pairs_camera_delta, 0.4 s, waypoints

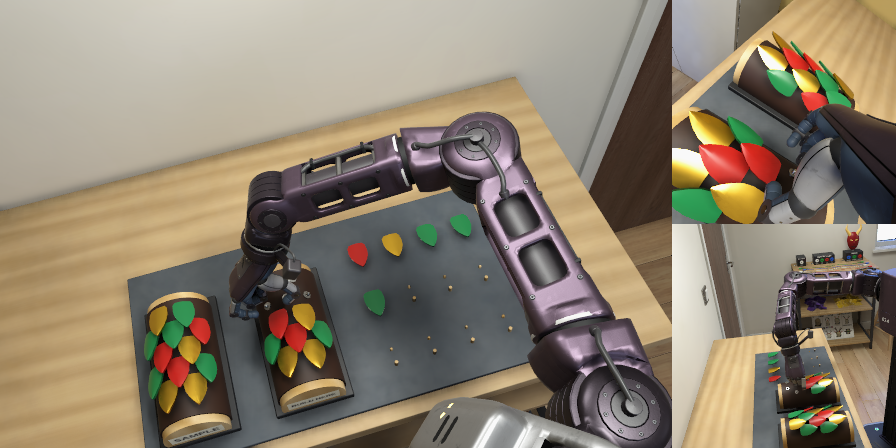R -92 126 948, 41 60 69, -90 41 18, 26, tips 14 12 91, 13 65 92, 5 36 58, -9 34 51, -18 34 45. Base. Camera 961, -8 -55 -83

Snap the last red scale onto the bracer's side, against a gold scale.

position x=+39 y=-66 z=+11 rotation rx=-1.3 ry=-6.2 rz=+3.7 thumb thumb_x=+0 thumb_y=+0 thumb_z=-1 index index_x=+0 index_y=+0 index_z=+0 middle middle_x=+0 middle_y=+0 middle_z=+4 ring ring_x=+0 ring_y=+0 ring_z=+3 little little_x=+0 little_y=-1 little_z=+3 | base forward=+0 left=+0 turn_left=+0.0
